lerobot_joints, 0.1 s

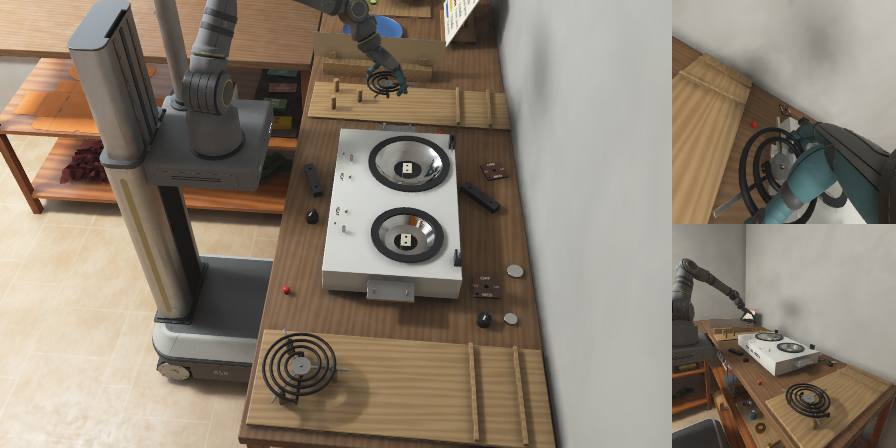R joints -80 32 -56 102 -7 41 69, 487 198 153, -1 3 -100, 86 -51 -2, 81, tips 14 -18 99, 18 95 101, 3 83 104. Torso joints 568. Base. Camera 481 -1198 1140, -6 67 -74, 100 9 0
{"j1.pos": -80.0, "j2.pos": 32.0, "j3.pos": -55.9, "j4.pos": 101.9, "j5.pos": -7.5, "j6.pos": 40.6, "j7.pos": 68.8, "grip.pos": 100, "thumb_x.pos": 13.8, "thumb_y.pos": -18.2, "thumb_z.pos": 98.8, "index_x.pos": 18.1, "index_y.pos": 94.5, "index_z.pos": 101.5, "middle_x.pos": 3.4, "middle_y.pos": 83.0, "middle_z.pos": 104.3, "t1.pos": 568.3, "forward.pos": 0.0, "left.pos": 0.0, "turn_left.pos": 0.0}

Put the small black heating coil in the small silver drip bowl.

{"j1.pos": -80.0, "j2.pos": 31.9, "j3.pos": -56.0, "j4.pos": 101.8, "j5.pos": -7.5, "j6.pos": 40.7, "j7.pos": 68.8, "grip.pos": 99, "thumb_x.pos": 12.9, "thumb_y.pos": -12.7, "thumb_z.pos": 100.5, "index_x.pos": 17.1, "index_y.pos": 86.6, "index_z.pos": 104.4, "middle_x.pos": 4.2, "middle_y.pos": 79.3, "middle_z.pos": 104.7, "t1.pos": 568.4, "forward.pos": 0.0, "left.pos": -45.4, "turn_left.pos": 0.0}
